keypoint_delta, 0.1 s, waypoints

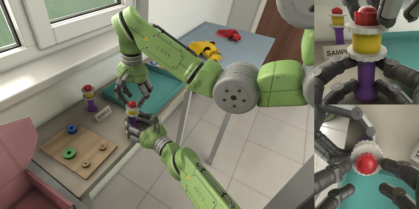R -54 433 535, 2 100 6, -95 1 30, 36, tips 18 -26 147, 18 26 147, -18 24 147, -18 -24 146. L -56 513 513, -63 10 77, 77 0 63, 17, tips 18 16 146, 18 -17 145, -18 -18 146, -18 18 146. Base. Camera 548, 4 65 76, 100 -6 0

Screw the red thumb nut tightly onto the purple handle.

R494500500499500530488500471t500499500i500500500m500501500r500500500 L500501500489499491511499508t501467480i499545467m499546470r498457473 B500500500
